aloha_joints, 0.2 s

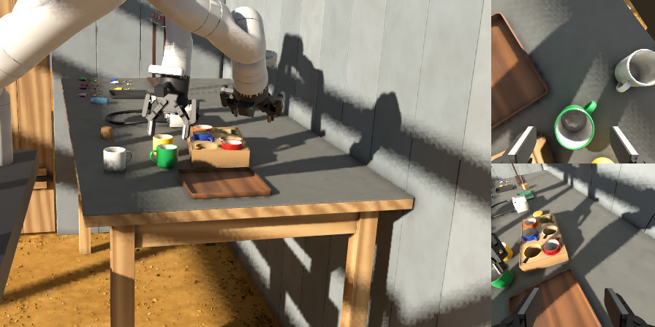R joints -26 52 -50 76 -13 43 71, 690 -119 184, 24 73 -64, 92 -38 -9, 72. L joints 12 40 -16 82 -6 60 96, 516 65 91, -13 -23 -97, -88 47 0, 82. Camera 347 -1595 502, 21 94 -28, 98 -20 5
[0.213, 0.699, -0.277, 1.435, -0.098, 1.050, 1.682, 0.96, -0.451, 0.910, -0.866, 1.331, -0.234, 0.753, 1.240, 0.85]

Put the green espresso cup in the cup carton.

[0.214, 0.710, -0.272, 1.479, -0.106, 0.980, 1.660, 0.96, -0.451, 0.910, -0.866, 1.332, -0.234, 0.753, 1.240, 0.85]
